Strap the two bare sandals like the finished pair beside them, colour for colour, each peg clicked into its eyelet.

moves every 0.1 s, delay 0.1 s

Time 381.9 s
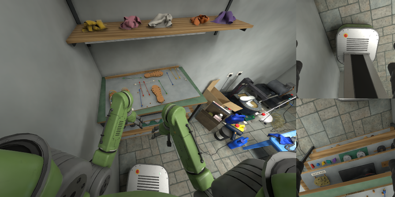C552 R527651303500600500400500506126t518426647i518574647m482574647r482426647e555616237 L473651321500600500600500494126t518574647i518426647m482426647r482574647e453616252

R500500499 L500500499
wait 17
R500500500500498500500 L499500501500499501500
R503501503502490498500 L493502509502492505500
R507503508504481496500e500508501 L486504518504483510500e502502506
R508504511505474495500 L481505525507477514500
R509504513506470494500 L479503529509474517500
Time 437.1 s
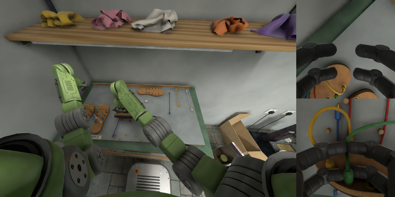C551 R452662353486599502599514495000t518495632i518509633m482512632r482492626e511605293 L370639385471590532575500566022t518519630i518481630m482481631r482518630e425596300

R503535489
R503535489499501495500 L498501501
Ri500490497 L497502502
hold
hold
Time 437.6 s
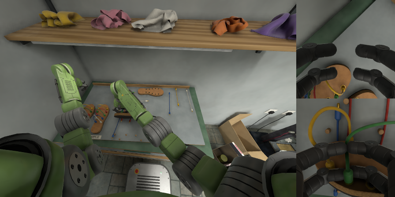C551 R452662353486599502599514495000t518495632i518509633m482512632r482492626e510605293 L370639385471590532575500566022t518519630i518481630m482481631r482518630e425596300

L498500500
hold
hold
hold
hold
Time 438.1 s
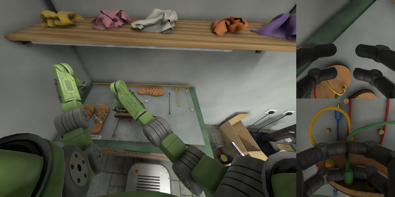C551 R452662353486599502599514495000t518495632i518509633m482512632r482492626e510605293 L369639385471590532575500567022t518519630i518481630m482481631r482518630e425596300

hold
hold
hold
hold
hold
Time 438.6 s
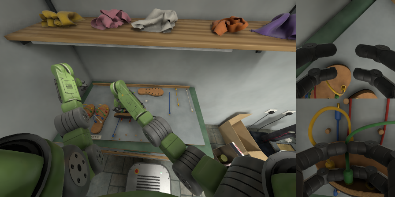C551 R452662353486599502599514495000t518495632i518509633m482512632r482492626e510605293 L369639385471590532575500567022t518519630i518481630m482481631r482518630e425596300

R504530496504501494500
R504524505511502493500t501500500i500496499m500496500r500499506
R504511515522503490500t500486504i500511503m500510504r500486510
R505494520532504488500t500473505i500526505m500523506r500473512
R504476513536504488500t500470505i500530505m500527505r500469511
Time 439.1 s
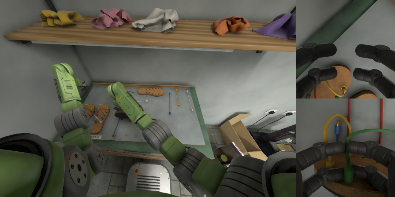C552 R454661358493597522599508494008t518488635i518512635m482514634r482490629e511607290 L370639385472591532575500566022t518519630i518481630m482481631r482518630e426596299

R502462501536503490500i500522503m500525503r500469508
R501455482528502493500m500513501r500480503
R500459469518501494500m500503500r500495500
R500470469510501496500i500501500r500503499
R500485477
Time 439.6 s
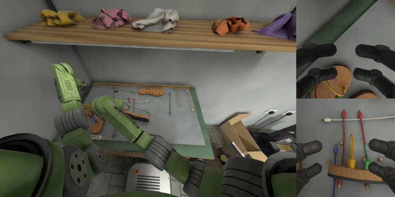C552 R455641354506578562600499492060t518462638i518538639m482540639r482458639e512613274 L370638385472590532575500567022t518519630i518481630m482481631r482518630e426596299

R500495487
R501499495500500499500m500499500 L501500500
hold
hold
hold
hold
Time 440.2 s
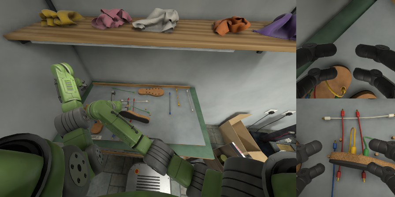C552 R455639350507577563600497492060t518462638i518538639m482538639r482461639e513613270 L370639384472590532575500567022t518519630i518481630m482481631r482518630e426596298

L503493495504500499500
L505484491508500499500
L510471485515500502500
L516459483521501505500
L522454485524505511500
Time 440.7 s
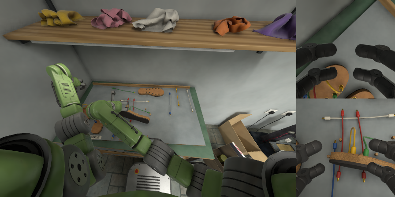C552 R455639349507577563600497492060t518462638i518538639m482538639r482461639e513613269 L372633382471586542575493566022t518519630i518481630m482481631r482518630e429599291

L527457491523509517500
L531473502517514519500
L531491511510518517500
L524506514503517512500
L516512511499513506500
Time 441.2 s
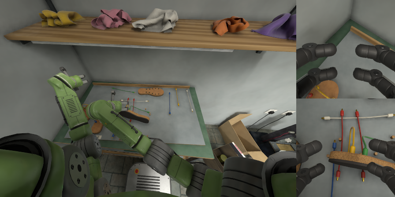C552 R454639350507577563600497492060t518462638i518538639m482538639r482461639e512613271 L384615381464559573588494548022t518519630i518481630m482481631r482518630e441611275

L508508506499507502500
hold
Le497518506
hold
hold
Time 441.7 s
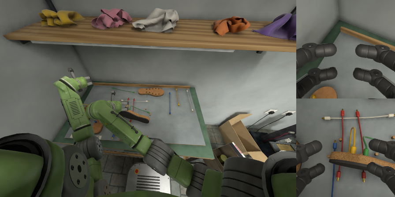C552 R455639350507577563600497492060t518462638i518538639m482538639r482461639e513613270 L389619384470558576593500537022t518519630i518481630m482481631r482518630e441613274

hold
hold
hold
L502498497
L503497497
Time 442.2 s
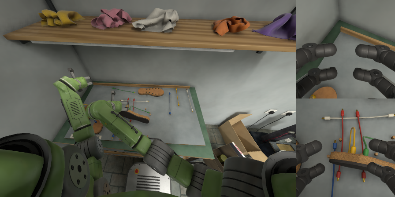C552 R455639350507577563600497492060t518462638i518538639m482538639r482461639e513613270 L389619384470558576593499537022t518519630i518481630m482481631r482518630e441614275

hold
Le499509503
Le499509503
L501499499
B500501500
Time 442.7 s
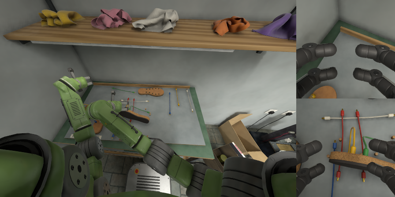C552 R455639350507577563600497492060t518462638i518538639m482538639r482461639e513613270 L389618384470558576593499537022t518519630i518481630m482481631r482518630e441616275

B500508500
B500520501
B500534502
B499542503
B499544503
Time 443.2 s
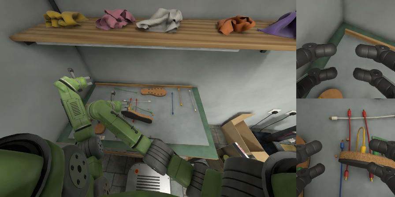C552 R453639350506577563600498492060t518462638i518538639m482538639r482461639e512613270 L388618384470557576593500537022t518519630i518481630m482481631r482518630e440616275

B499538503
B500527502
hold
hold
hold
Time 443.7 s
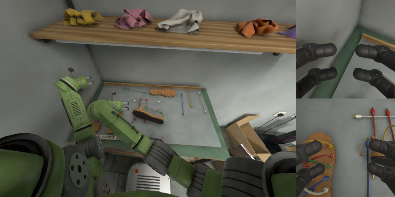C552 R457639350508577563600497492060t518462638i518538639m482538639r482461639e516613270 L392619384471558576593499537022t518519630i518481630m482481631r482518630e444616275

L503498498500500501500
hold
hold
hold
hold
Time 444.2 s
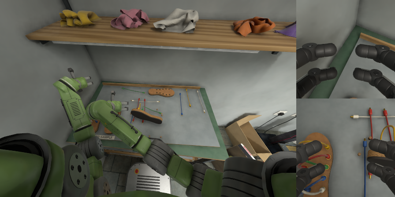C552 R455639350507577563600497492060t518462638i518538639m482538639r482461639e513613270 L389619384470558576593500537022t518519630i518481630m482481631r482518630e441616275

hold
L505497499
hold
R501500500500503502500t500504496i500495493m500494493r500506493 L499500499
R504502502499507505500t500511492i500489492m500489492r500512492
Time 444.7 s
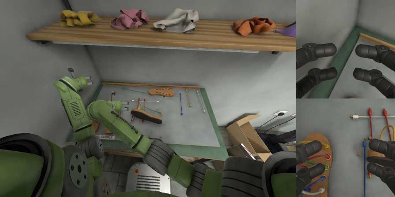C552 R454639350507577563600497492060t518462638i518538639m482538639r482462638e512613270 L389618384470558576593500537022t518519630i518481630m482481631r482518630e441616275

R510504506497515510500t500511493i500489493m500488493r500512493
R517507511495524515500i500490497m500490497r500511497
R522508514494530519500t500503499r500506499
R523509515494532520500t500502500i500494500m500494500r500505500 L502498499
R524510516494533519500t500502500i500494500m500495500r500505500
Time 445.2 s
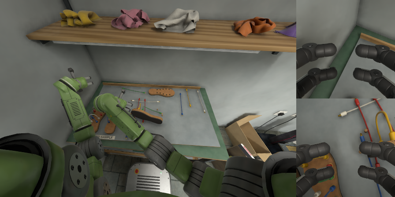C552 R462643355510583554588518456034t518474631i518524631m482524631r482477631e513613274 L389619384470558576593500537022t518519630i518481630m482481631r482518630e441616275

R525511517494535519500t500503500m500496500
R527512518494536519500i500499499m500499499r500500499
R528512519494538518500t500508497i500491495m500491495r500509495
R527512519494538517500t500502500i500499500m500499500r500501500
R525513518494537515500t500502499i500497499m500497499r500503499
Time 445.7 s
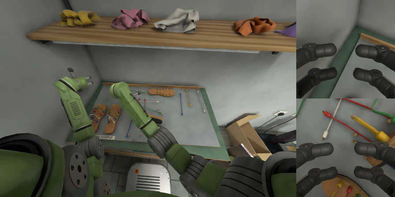C552 R475649364510592537534532411020t518480629i518516629m482517629r482483628e517614284 L389619384470558576593500537022t518519630i518481630m482481631r482518630e441616275

R524513517494537514500t500508497i500488495m500488495r500512495
R524514517494538514500t500502500i500502501m500502501r500498501
R523514518494540514500t500500501
R522515518494541513500r500492504
R520515517494541512500
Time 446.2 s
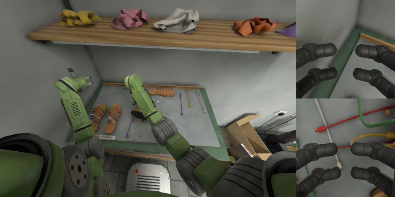C552 R486657373506598520462521410017t518483630i518516630m482516629r482484629e521614295 L389619384470558576593500537022t518519630i518481630m482481631r482518630e441616275

R518515516493540511500
R515515515493539510500
R513515515493539509500
R511516513493538509500
R509514511493535508500
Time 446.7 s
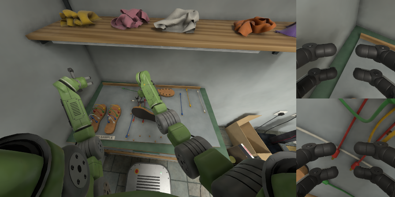C552 R494666381498600506410500457021t518481630i518518630m482518630r482482630e525611306 L389619384470558576593500537022t518519630i518481630m482481631r482518630e441616274

R507512509494529506500
R505508506496522504500
R503505503498513503500
R501501500499506501500 L501499498
R501499499
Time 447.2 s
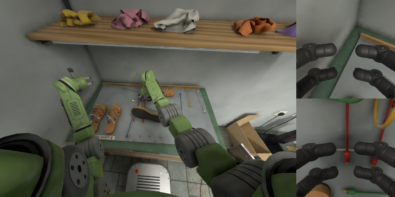C552 R496671385490600499401490496021t518481630i518518630m482518630r482482630e528607312 L389619384470558576593500537022t518519630i518481630m482481631r482518630e441616274

hold
hold
R500503498
R500507498500500501500
R498513498501501501500
R498517498501502501500
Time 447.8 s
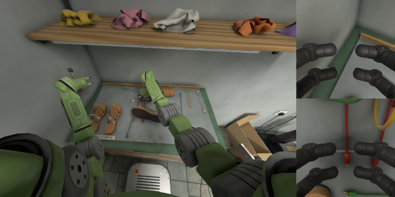C552 R496673385490600499401490497021t518481630i518518630m482518630r482482630e528606313 L389619384470558576593500537022t518519630i518481630m482481631r482518630e441616274

R497519497
R498516498
R499510498
R501505498
R501502498t500500501
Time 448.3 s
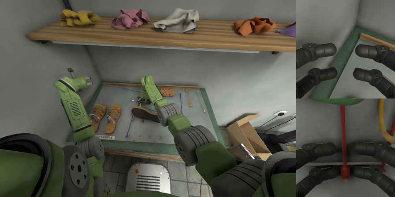C552 R494681385490599500401490499021t518482630i518518630m482518630r482482630e527607313 L389619384470558576593500537022t518519630i518481630m482481631r482518630e441616274

hold
Rr500499501
R501502498t500502501i500497500m500498500r500501501
Rt500504501i500495500m500496500r500504501
hold
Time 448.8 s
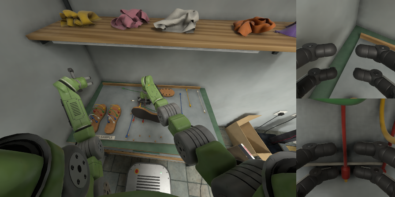C552 R494681385490599500401490498019t518482630i518517630m482518630r482483630e527607313 L389619384470558576593500537022t518519630i518481630m482481631r482518630e441616275

Rt500504501i500495500m500496500r500504501
Ri500495500m500496500r500504500
Rt500503500i500495500m500496500r500504500
Ri500495500m500495500r500504500
Rt500503501i500495500m500501500r500499501
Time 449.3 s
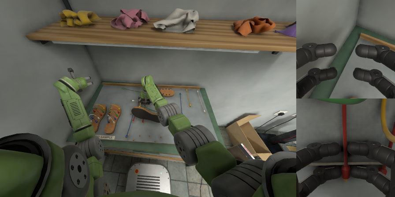C552 R494681385490599500401490498006t518487630i518510631m482512631r482487630e527607313 L389619384470558576593500537022t518519630i518481630m482481631r482518630e441616275

Rt500503501i500495500m500501500
Rt500504501i500495500
Ri500494500
Rt500504500i500494499
Rt500504497i500491494m500492496r500507496
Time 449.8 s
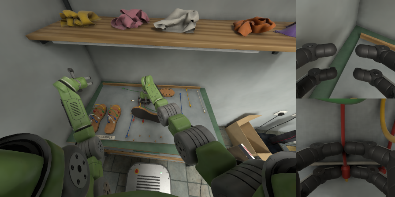C552 R494681385490599500401490498000t518490631i518506632m482513631r482486631e527607313 L389619384470558576593500537022t518519630i518481630m482481631r482518630e441616275

Rt500515489i500477481m500477485r500523485
Rt500524480i500467465m500467471r500533471
Rt500526477i500465460m500466467r500535467
Ri500465462
Rt500524479
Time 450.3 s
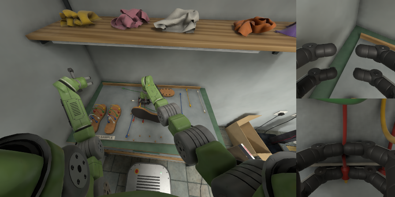C552 R494681385490599500401490498000t518492629i518504630m482510629r482489629e527607313 L389619384470558576593500537022t518519630i518481630m482481631r482518630e441616274

Rt500524479m500466468r500535468
Rt500525479i500464462
Rt499525478i500463461m500465467r500536467
hold
hold
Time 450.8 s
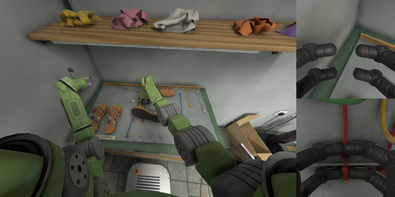C552 R494681385490599500401490498000t519494629i518504630m482510629r482489629e527607313 L389619384470558576593500537022t518519630i518481630m482481631r482518630e441616274

Rt500524480i500465463
hold
R501500498
R501495498t501524479i500465462
R501489498i500465461
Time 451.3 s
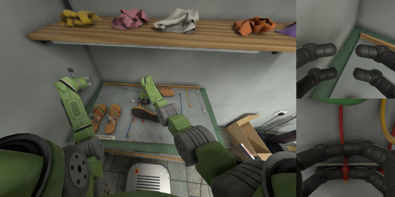C552 R494681385490599500401490498000t517494629i518503630m482510629r482489629e527607313 L389619384470558576593500537022t518519630i518481630m482481631r482518630e441616275

R501477497t501524478
R502468493
R502459489
R501454485
R501453481
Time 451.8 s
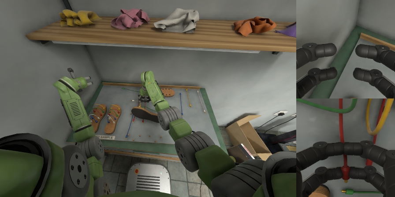C552 R494667382489599501401489498000t519494630i518503630m482510629r482489629e528610310 L389618384470558576593500537022t518519630i518481630m482481631r482518630e441616274

R501455478
R501456473
R501457469499500499500
R501461469501499497500
R502466472504497493500
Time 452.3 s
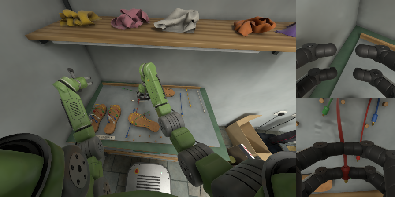C552 R494645369490599501401490498000t519494629i518503630m482510629r482489629e529610302 L389619384470558576593500537022t518519630i518481630m482481631r482518630e441616274

R502471477510494486500
R503474482516492480500
R504478485519490476500
R504481487520489474500
R505482487521487472500
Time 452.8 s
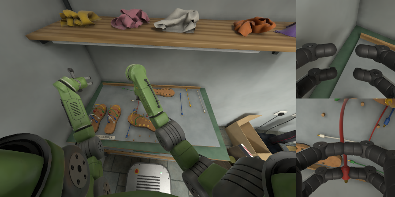C552 R497632361517595526403521487000t519494630i518503630m482510629r482489629e525607288 L389619384470558576593500537022t518519630i518481630m482481631r482518630e441616275

R506481487522487471500
R506481488522487471500
R506482489521487472500
R506483489521486472500
R506483489522486471500
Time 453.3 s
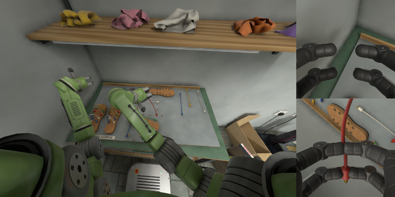C552 R500621356546561564429569484000t519494629i518503630m482510629r482490629e523616272 L389619384470558576593500537022t518519630i518481630m482481631r482518630e441616275

R506483489522487471500
R505484490521487472500
R505485491521487471500
R505485491522487470500
R504486492521488471500
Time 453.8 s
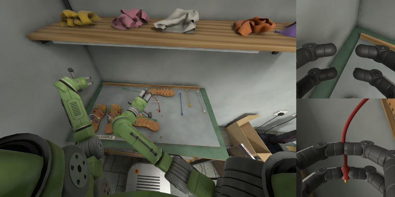C552 R502612353545508589474597504000t519494629i518503630m482510629r482490629e534628257 L389619384470558576593500537022t518519630i518481630m482481631r482518630e441616275

R503487493519489474500
R502491494515491480500
R501494496511494486500
R501497497506497492500
hold
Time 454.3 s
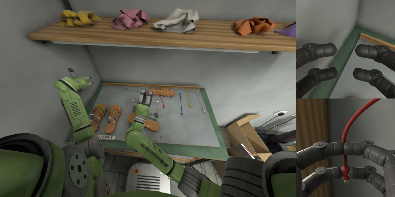C552 R502605350527471592507596528000t519494629i518503630m482510629r482490629e547634248 L389619384470558576593500537022t518519630i518481630m482481631r482518630e441616275

R501499499
hold
hold
B500499500
B500491500
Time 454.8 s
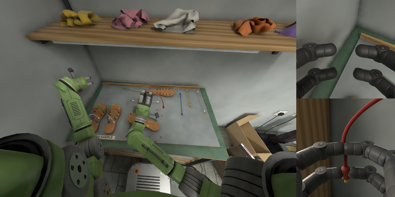C552 R502605350526470592508595529000t519494629i518503630m482510629r482490629e548634248 L389619384470558576593500537022t518519630i518481630m482481631r482518630e441616275

B500476500
B500460500
B500451500
B500452500
B500461500
